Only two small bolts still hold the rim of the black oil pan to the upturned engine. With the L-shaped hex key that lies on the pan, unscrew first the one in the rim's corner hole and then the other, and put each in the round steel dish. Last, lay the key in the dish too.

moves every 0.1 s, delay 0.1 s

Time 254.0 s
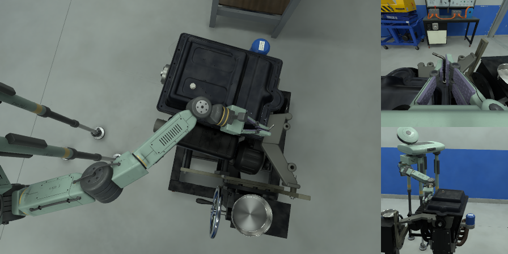C580 R560714286591532474473500404004e434687245

hold
R501502500500500498500
R501505500500500497500
R500506500499500497500
R500504499
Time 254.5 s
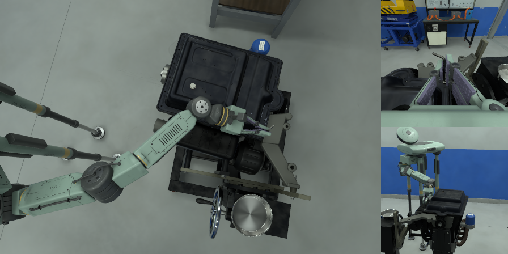C580 R560715286592529474473500404004e434688245

R500504499
R500505499500499501500
hold
hold
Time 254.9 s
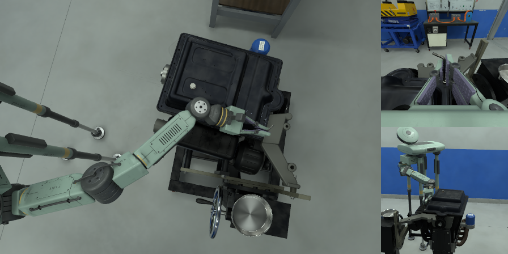C580 R560715286593527475474501403004e434687244

R501506499500495501500e502500484
R501505499500488501500e504497467
R501505497500481502500
R500505498499475502500
